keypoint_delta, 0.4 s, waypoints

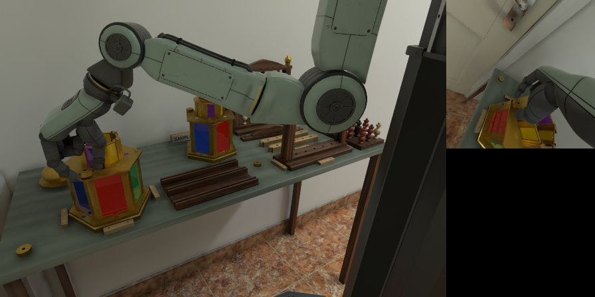R -283 268 472, -5 98 20, -97 0 -23, 11, tips 9 33 148, 32 76 150, 8 52 85, -13 50 75. Base. Camera 423, 0 43 90, 100 1 0

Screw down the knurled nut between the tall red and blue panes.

R500500500489500498511500503t502516499i501484497m500500500r500500500 B500500500
